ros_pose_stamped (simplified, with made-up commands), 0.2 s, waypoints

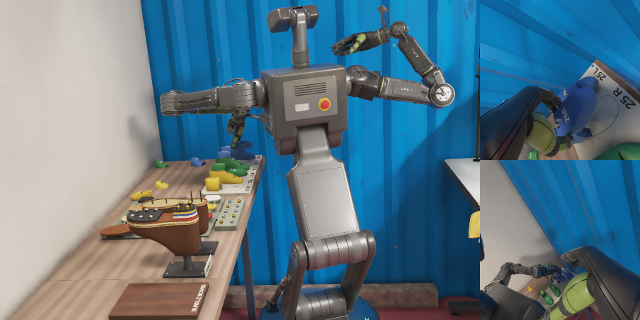R 129 -208 485, -11 91 -40, 98 16 8, 96, tips 15 -12 123, 21 106 124, 4 106 125, -13 107 122, -28 104 102. L 392 210 102, 12 36 -93, -95 32 0, 45, tips 15 -18 124, 24 -79 125, 6 -77 125, -10 -43 56, -22 -41 51. Base. Camera -1835 594 694, 94 -17 -29, -20 -97 -9
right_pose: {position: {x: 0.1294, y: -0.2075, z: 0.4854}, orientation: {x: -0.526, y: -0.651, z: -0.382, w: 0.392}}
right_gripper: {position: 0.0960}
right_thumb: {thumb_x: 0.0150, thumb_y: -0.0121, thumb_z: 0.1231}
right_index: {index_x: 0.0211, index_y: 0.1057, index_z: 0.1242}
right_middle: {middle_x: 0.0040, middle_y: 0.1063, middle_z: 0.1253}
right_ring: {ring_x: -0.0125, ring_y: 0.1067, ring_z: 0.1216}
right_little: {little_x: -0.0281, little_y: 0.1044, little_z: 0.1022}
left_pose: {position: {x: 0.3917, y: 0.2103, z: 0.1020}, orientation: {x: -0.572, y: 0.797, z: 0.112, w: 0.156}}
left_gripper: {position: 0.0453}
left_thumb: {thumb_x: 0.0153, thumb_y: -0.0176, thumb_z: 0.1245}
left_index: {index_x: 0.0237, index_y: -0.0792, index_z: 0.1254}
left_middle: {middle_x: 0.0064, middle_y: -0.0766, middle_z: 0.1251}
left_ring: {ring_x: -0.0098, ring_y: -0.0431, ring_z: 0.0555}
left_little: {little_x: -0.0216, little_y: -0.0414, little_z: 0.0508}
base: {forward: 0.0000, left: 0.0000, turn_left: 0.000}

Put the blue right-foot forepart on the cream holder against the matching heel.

right_pose: {position: {x: 0.1296, y: -0.2077, z: 0.4853}, orientation: {x: -0.526, y: -0.651, z: -0.382, w: 0.391}}
right_thumb: {thumb_x: 0.0149, thumb_y: -0.0120, thumb_z: 0.1231}
left_pose: {position: {x: 0.3894, y: 0.2078, z: 0.0684}, orientation: {x: -0.572, y: 0.797, z: 0.112, w: 0.156}}
left_gripper: {position: 0.0308}
left_thumb: {thumb_x: 0.0185, thumb_y: -0.0535, thumb_z: 0.1135}
left_index: {index_x: 0.0218, index_y: -0.0583, index_z: 0.1213}
left_middle: {middle_x: 0.0059, middle_y: -0.0606, middle_z: 0.1207}
left_ring: {ring_x: -0.0100, ring_y: -0.0425, ring_z: 0.0559}
left_little: {little_x: -0.0211, little_y: -0.0410, little_z: 0.0518}
